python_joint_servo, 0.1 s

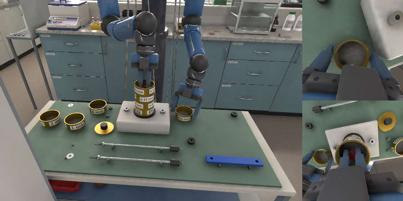R joints -39 5 104 -7 -100 34, 422 28 183, 20 2 -98, 6 -100 0, 17. L joints 6 -21 99 15 -58 -38, 370 196 34, 38 -19 -91, -45 -90 0, 94. Torso joints 845. Base. Camera 1058 124 547, -83 -9 -56, -12 99 2
right.servo_j([-0.682, 0.093, 1.818, -0.119, -1.740, 0.591])
right.gripper.move(0.017)
left.servo_j([0.106, -0.370, 1.735, 0.270, -1.007, -0.671])
left.gripper.move(0.094)
torso.move(0.845)
base.move(0.000, 0.000, 0.000)

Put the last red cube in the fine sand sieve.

right.servo_j([-0.681, 0.093, 1.817, -0.118, -1.738, 0.590])
right.gripper.move(0.027)
left.servo_j([0.106, -0.371, 1.735, 0.271, -1.006, -0.672])
left.gripper.move(0.054)
